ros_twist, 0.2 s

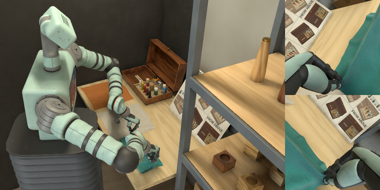R 430 -83 61, -1 1 -100, 91 43 0, 0, tips 12 33 105, 18 40 105, 3 37 105. L 343 120 61, -11 -1 -99, -99 -11 11, 0, tips 12 -32 105, 19 -40 105, 3 -39 105. Base. Camera 313 -1149 1218, 5 81 -59, 100 -6 0

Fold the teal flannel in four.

right_twist: {linear: {x: 0.056, y: 0.023, z: -0.051}, angular: {x: 0.00, y: 0.00, z: 0.00}}
right_gripper: {position: 0.000}
right_thumb: {thumb_x: 0.000, thumb_y: 0.000, thumb_z: 0.000}
right_index: {index_x: 0.000, index_y: 0.000, index_z: 0.000}
right_middle: {middle_x: 0.000, middle_y: 0.000, middle_z: 0.000}
left_twist: {linear: {x: 0.056, y: 0.027, z: -0.050}, angular: {x: 0.02, y: -0.16, z: 0.21}}
left_gripper: {position: 0.000}
left_thumb: {thumb_x: 0.000, thumb_y: 0.000, thumb_z: 0.000}
left_index: {index_x: 0.000, index_y: 0.000, index_z: 0.000}
left_middle: {middle_x: 0.000, middle_y: 0.000, middle_z: 0.000}
cmd_vel: {linear: {x: 0.000, y: 0.000}, angular: {z: 0.00}}
